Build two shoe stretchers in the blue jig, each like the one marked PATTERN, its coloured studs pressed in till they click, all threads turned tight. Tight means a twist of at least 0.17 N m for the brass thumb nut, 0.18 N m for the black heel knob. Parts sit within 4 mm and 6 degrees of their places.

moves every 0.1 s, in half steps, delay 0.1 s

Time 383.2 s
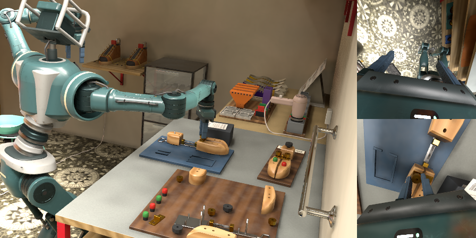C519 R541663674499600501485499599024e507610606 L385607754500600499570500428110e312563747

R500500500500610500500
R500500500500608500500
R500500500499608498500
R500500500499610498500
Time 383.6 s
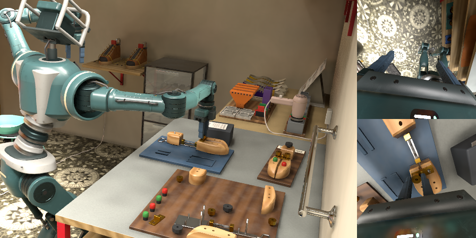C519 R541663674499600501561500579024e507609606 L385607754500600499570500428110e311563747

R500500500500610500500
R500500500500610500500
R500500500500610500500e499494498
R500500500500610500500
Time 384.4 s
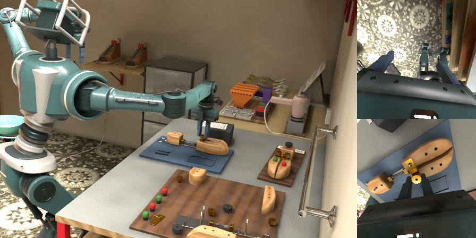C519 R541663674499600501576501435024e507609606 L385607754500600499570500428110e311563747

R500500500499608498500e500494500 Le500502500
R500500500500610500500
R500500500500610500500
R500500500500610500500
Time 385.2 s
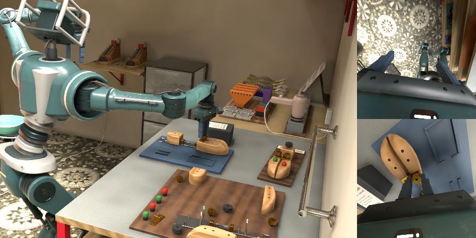C519 R541663674500600501432501426024e507609606 L385607754500600499570500428110e311563747

R500500500500610500500
R500500500500610500500
R500500500500602500500
R500500500500564500500
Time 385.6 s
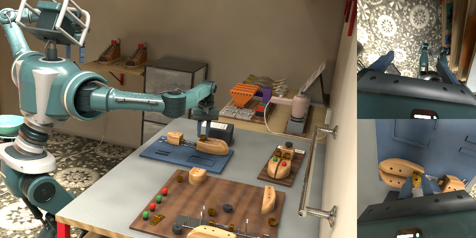C519 R541663674500600501400500497024e507609606 L385607754500600499570500428110e311563747

R500500500500524500500
hold
hold
R500500500500450500510
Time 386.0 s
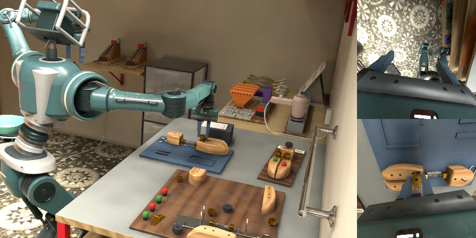C519 R541663674500600501401500516024e507609606 L385607754500600499570500428110e311563747

R500500500500402500506
R500500500500380500500e499496498
R500500500500378500500
R500500500500380500500
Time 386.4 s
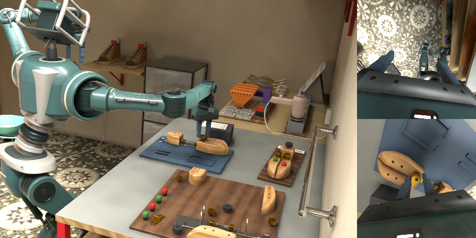C519 R541663674500600501413500451030e507609606 L385607754500600499570500428110e311563747

R500500500500380500500
R500500500500378500500
R500500500500378500500
R500500500500380500500
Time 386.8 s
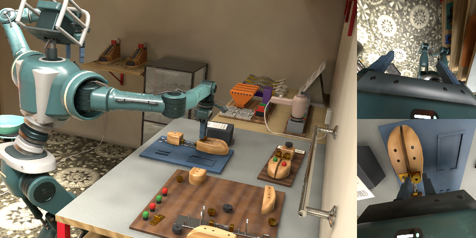C519 R541663674500600501484501401030e507609606 L385607754500600499570500428110e311563747

R500500500500378500500e500494500 Le500502500
R500500500500378500500
R501498502500378500500
R500500500500380500500
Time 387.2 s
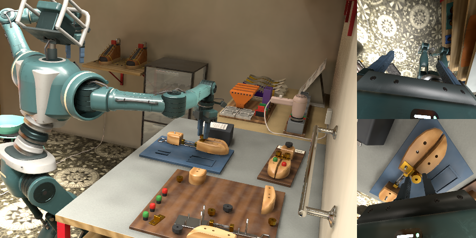C519 R541663674500600501567501425030e507609606 L385607754500600499570500428110e311564747

R500500500500380500500
R500500500500380500500
R500500500500378500500
R500502500500378500500
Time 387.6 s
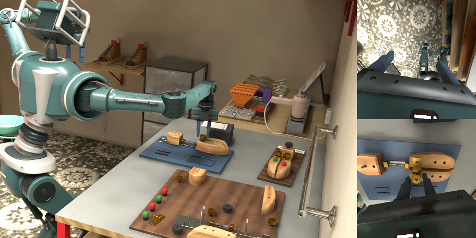C519 R541663674500600501600500505030e507610606 L385607754500600499570500428110e312563747

R500500500500380500500e499496498
R500500500500382500500
R500498500500378500500
R500500500498378501500
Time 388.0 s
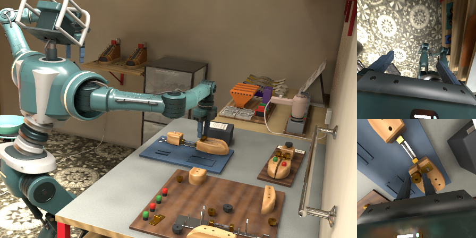C519 R541663674500600501560499580030e507609606 L385607754500600499570500428110e312563747

R500500500498378501500
R500502500500378500500
R500500500500380500500
R500500500500378500500e500494500 Le500502500
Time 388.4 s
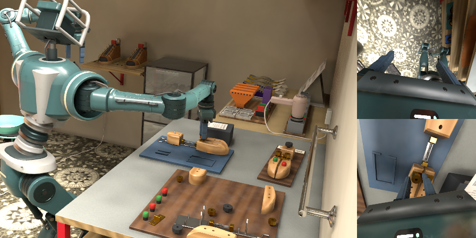C519 R541663674500600501475499597030e507610606 L385607754500600499570500428110e312563747

R500500500500386500500
R500498500500428500500
R500500500
R500500500500496500500
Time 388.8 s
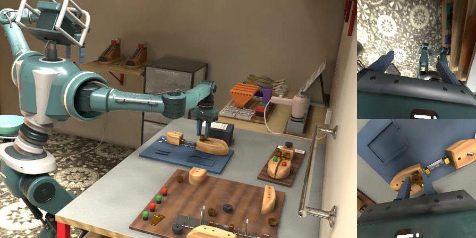C519 R541663674500600501421499562030e507610606 L385607754500600499570500428110e312564747

hold
hold
R500500500500500500488
hold
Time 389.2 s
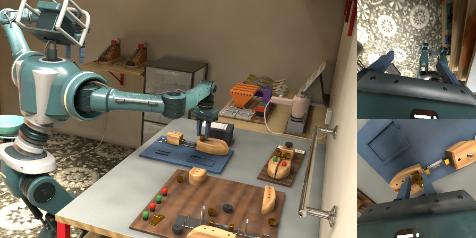C519 R541663674500600501421499561030e507610606 L385607754500600499570500428110e312564747

hold
hold
R500500500500508500500
R500500500500546500500
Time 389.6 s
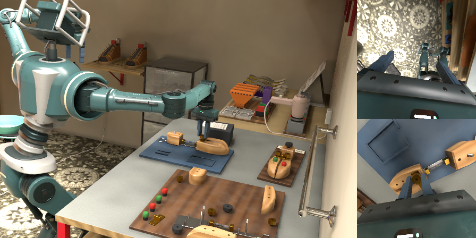C519 R541663674500600501421499562024e507610606 L385607754500600499570500428110e312564747

R500500500500588500500
R500500500500608500500
R500500500500612500500
R500500500500614500500
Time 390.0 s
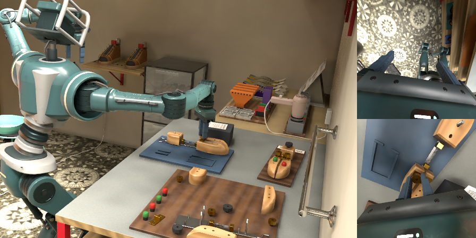C519 R541663674500600501472499596024e507610606 L385607754500600499570500428110e312564747

R500500500500614500500e500494500 Le500500500
R500500500500610500500
R500500500500612500500
R500500500500614500500
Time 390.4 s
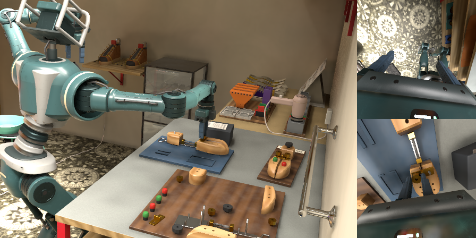C519 R541663674500600501552499585024e507609606 L385607754500600499570500428110e312564747

R500500500500612500500
R500500500500612500500
R500500500500612500500e498494497
R500500500500612500500
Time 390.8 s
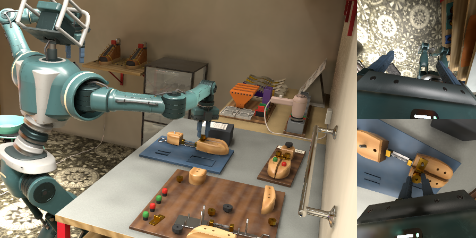C519 R541663674500600501598500519024e507610606 L385607754500600499570500428110e312564747

R500500500500612500500
R500500500500612500500
R500500500500612500500
R500500500500612500500
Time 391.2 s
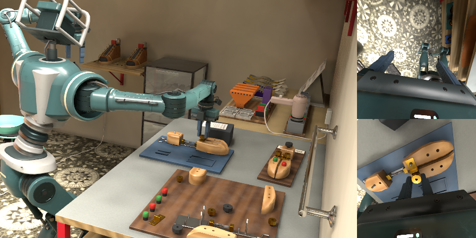C519 R541663674499600501581501441024e507609606 L385607754500600499570500428110e312564747

R500500500500612500500e499494498
R500500500500612500500
R500500500500612500500
R500500500500612500500
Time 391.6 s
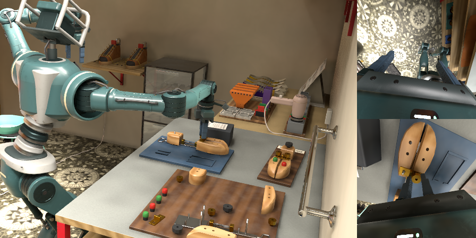C519 R541663674499600501511501401024e507609606 L385607754500600499570500428110e312564747

R500500500500614500500
R500500500500614500500
R500500500500610500500
R500500500500612500500e500496500
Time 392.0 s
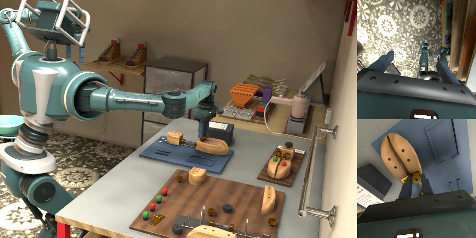C519 R541663674500600501434501424024e507609606 L385607754500600499570500428110e312564747

R500500500500614500500
R500500500500612500500
R500500500500604500500
R500500500500566500500
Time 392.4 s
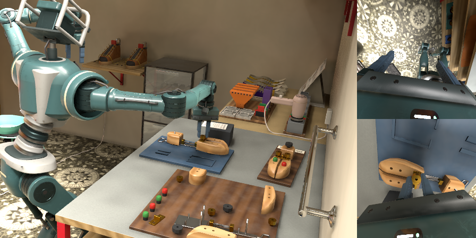C519 R541663674500600501400500497024e507609606 L385607754500600499570500428110e311563748

R500500500500524500500
hold
hold
R500500500500456500510
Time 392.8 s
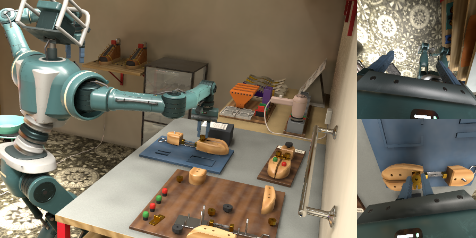C519 R541663674500600501401500516024e507609606 L385607754500600499570500428110e311563748

R500500500500410500506e499494503 Le500502500
R500500500500392500500
R500500500500390500500
R500500500500388500500
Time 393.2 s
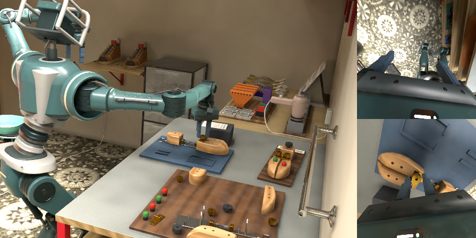C519 R541663674500600501410500456030e507609606 L385607754500600499570500428110e311564747

R500500500500388500500
R500500500500388500500
R500500500499388498500
R500500500499392498500
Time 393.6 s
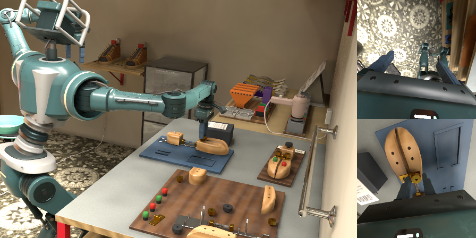C519 R541663674499600501471501404030e507609606 L385607754500600499570500428110e312564747

R500500500500390500500e500496500 Le500502500
R500500500500390500500 Le500496493
R500500500500390500500
R500500500500390500500
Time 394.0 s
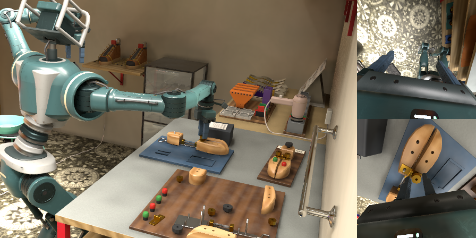C519 R541663674500600501549501413030e507609606 L385607754500600499570500428110e312563747

R500500500500390500500
R500500500500390500500
R500500500500388500500
R500500500500388500500e500498500
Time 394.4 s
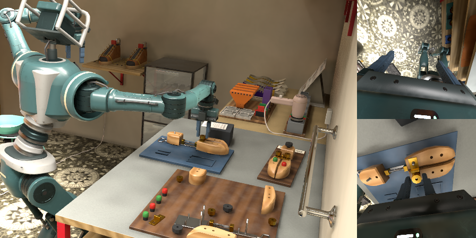C519 R541663674500600501597500477030e507610606 L385607754500600499570500428110e312563747

R500500500500390500500
R500500500500390500500
R500502500500390500500
R500500500500390500500
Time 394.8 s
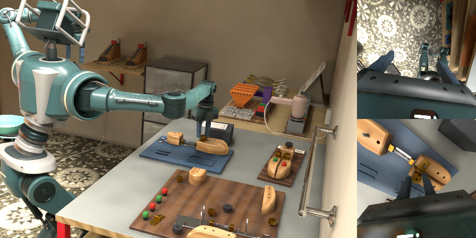C519 R541663674500600501584499554030e507610606 L385607754500600499570500428110e311563747

R500500500500396500500
R500500500500434500500
hold
hold
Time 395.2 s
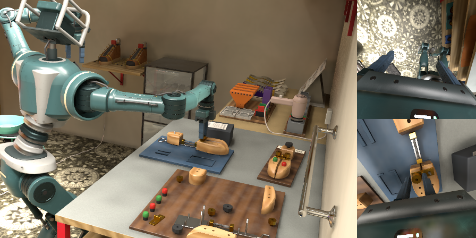C519 R541663674500600501538499592030e507610606 L385607754500600499570500428110e311563747

hold
R500500500498500501486
hold
R500500500500500500500
hold
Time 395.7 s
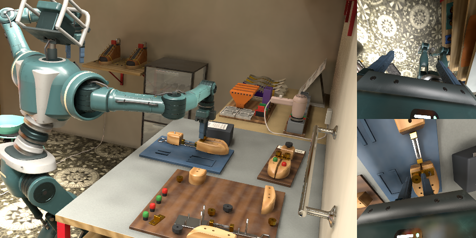C519 R541663674499600501538500592024e507610606 L385607754500600499570500428110e311563747

hold
R500500500500500500491
R500500500500524500500e500492500 Le500502500
R500500500500568500500
R500500500500598500500
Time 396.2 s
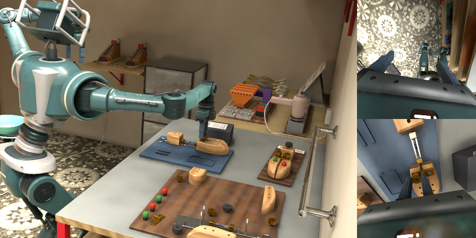C519 R541663674500600501544499590024e507610606 L385607754500600499570500428110e311563747

R500500500500606500500
R500500500500610500500
R500500500500610500500
R500500500500610500500
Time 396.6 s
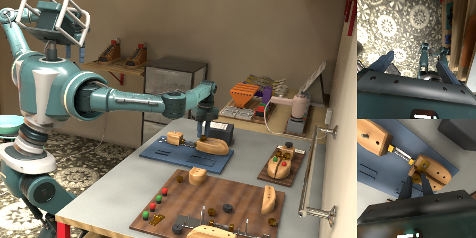C519 R541663674499600501594500535024e507610606 L385607754500600499570500428110e312563747

R500500500500610500500e499496498
R500500500499610498500
R500500500500610500500
R500500500500610500500
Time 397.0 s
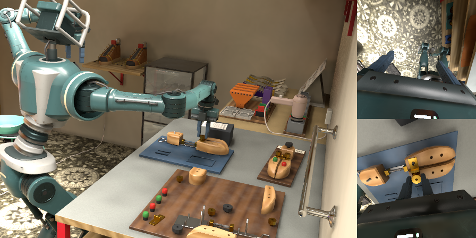C519 R541663674500600501590501457024e507610606 L385607754500600499570500428110e312563747

R500500500500610500500
R500500500500608500500e499496498
R500500500500610500500
R500500500500610500500
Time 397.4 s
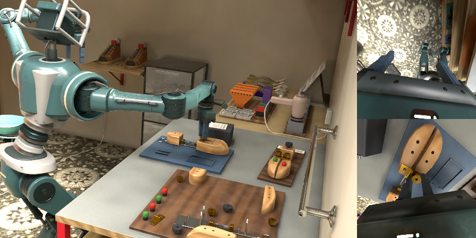C519 R541663674500600501531501405024e507610606 L385607754500600499570500428110e312563747

R500500500500612500500
R500500500500610500500
R500500500500608500500e500494500
R500500500500586500500
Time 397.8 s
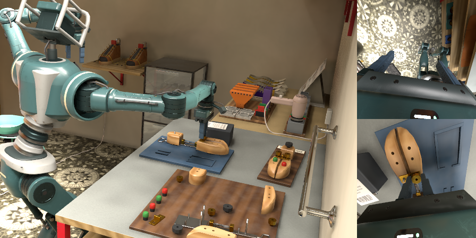C519 R541663674500600501453501412024e507610606 L385607754500600499570500428110e312563747

R500500500500544500500
hold
hold
R500500500500512500490
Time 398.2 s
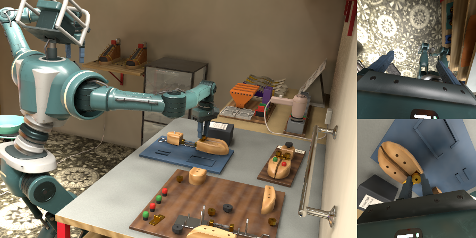C519 R541663674500600501423501436022e507609606 L385608754500600499570500428110e311562747

R500500500500520500500
R500500500500514500500
R500500500500506500500
hold
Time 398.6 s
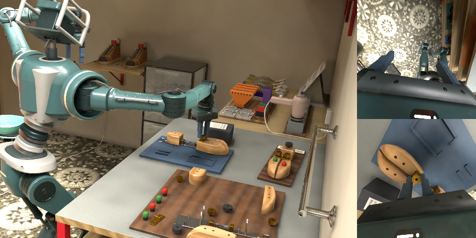C519 R541663674500600501418501443022e507609606 L385607754500600499570500428110e311563747

hold
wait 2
R500500500500502500510
R500500500500502500508
hold
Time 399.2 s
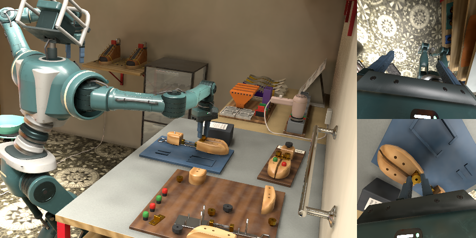C519 R541663674500600501417501444026e507609606 L385607754500600499570500428110e311562747

hold
R500486500
R500462500500498500500
R493450474500476500500
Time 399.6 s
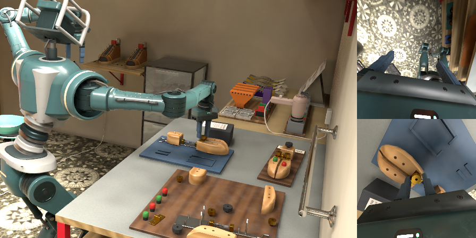C519 R541662674500600501417501444030e507609606 L385607754500600499570500428110e311563747

R478460429500440500500
R466480391498416501500
R460492378498406501500
R460498374498404501500
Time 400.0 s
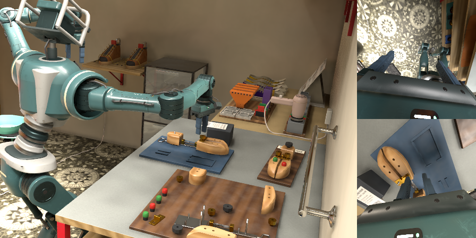C519 R537655661500600501443501418030e504607593 L385607754500600499570500428110e311563747

R459500372499402503500
R459502372499402503500
R459500372499402503500e419518402
R459504372498400501500e412522409
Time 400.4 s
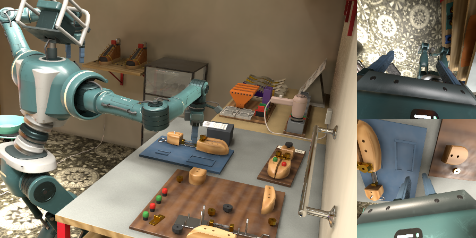C519 R528654634500600501511501401030e491609569 L385607754500600499570500428110e311563747

R460512378498402501500e407524421 Le501502497
R466526391498410501500e413518437
R472546411499420503500e421514451
R481552441499436503500e445508469
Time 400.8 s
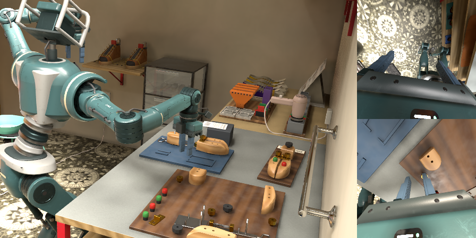C519 R520657608500600500573500431030e471614552 L385607754500600499570500428110e312563746

R491546470500454500500e473502487
R497532488500472500500e486500492
R498514497500488500500e497500499
hold
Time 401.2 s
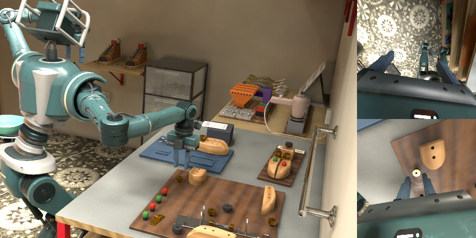C519 R517667600500600500592500461030e463615547 L385608754500600499570500428110e312563747

R501500502
hold
R500512500500500500503
R499534498
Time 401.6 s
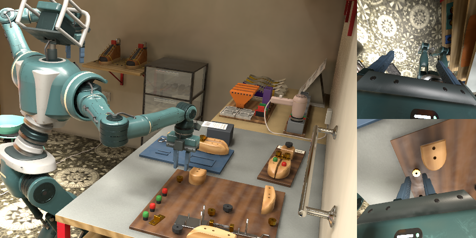C519 R517667600500600500593500463030e463615547 L385607754500600499570500428110e312563747

R499548498
R499546498
R500532500
R500516500
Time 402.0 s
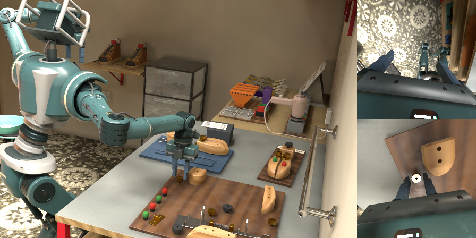C519 R517676599500600500593500463033e463614547 L385607754500600499570500428110e311563747

hold
hold
hold
R500498500498502501485
hold
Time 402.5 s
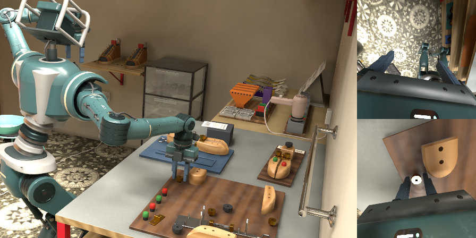C519 R517677600500600500593500462033e463614547 L385607754500600499570500428110e312563747

R500500500500500500500
hold
hold
hold
R500486500500494500500
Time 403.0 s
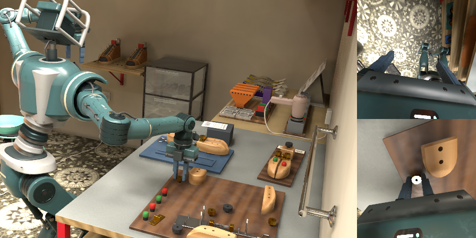C519 R517677600500600500593500462024e463614547 L385607754500600499570500428110e312563747

R500462500500486500500e497506499
R504432514500466500500e507510503
R510406531501440502500
R519406559501422502500
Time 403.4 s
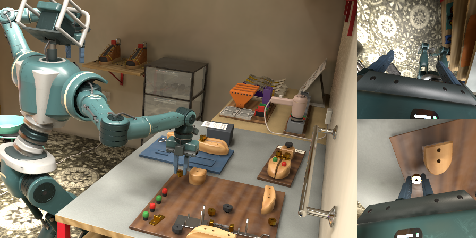C519 R517669600500600500597500474024e463615548 L385607754500600499570500428110e312563747

R529426591501412502500
R538454611500410500500
R541478624500410500500
R540494626500412500500
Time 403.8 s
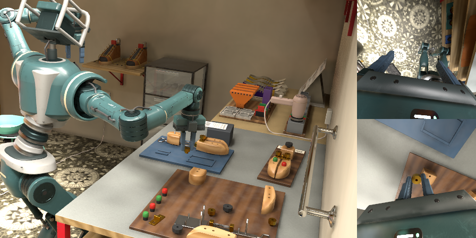C519 R523653618500600500594500535024e479612558 L385607754500600499570500428110e312563747

R540500626501412502500
R541500624503410501500e567482602
R542500625502410499500e559480607
R542500625502412499500
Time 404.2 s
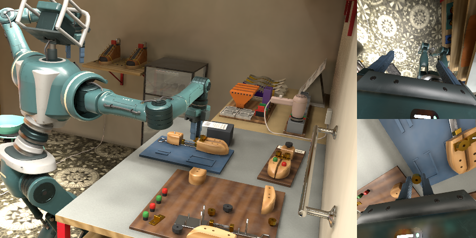C519 R531653645498600500552501585024e497609579 L385607754500600499570500428110e311563747

R539504625502412499500
R538508616502416499500
R533516600502426499500
R526522574502442499500
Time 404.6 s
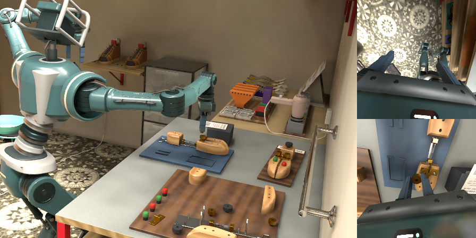C519 R540653671499600500490500599024e506606604 L385607754500600499570500428110e312563747

R517528546502458499500
R511524521502476499500
R506512506502490499500
hold
